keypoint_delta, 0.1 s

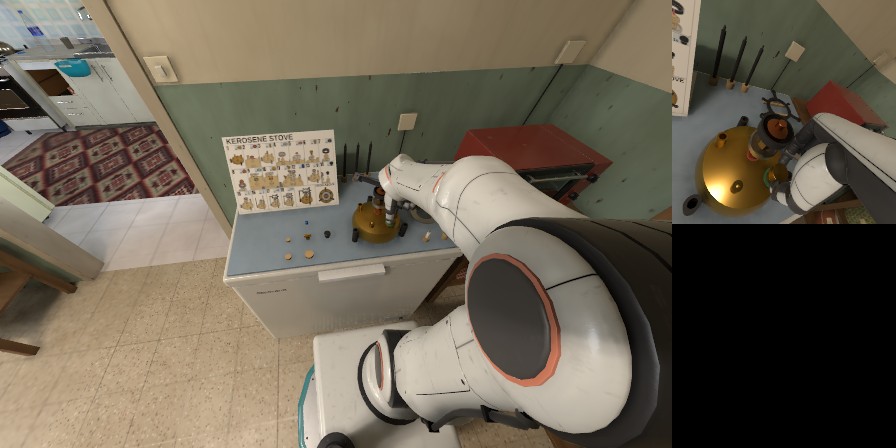R 198 574 526, 0 100 0, 52 0 85, 16, tips 21 40 176, 22 91 179, 10 64 89, -15 60 80, -31 60 72. Base. Head -8 50. Camera 708, 0 77 64, 100 0 0

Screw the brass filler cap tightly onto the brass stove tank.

R500501500507500514492499488t501513497i502487497m500500500r500500501l501500500 B500500500
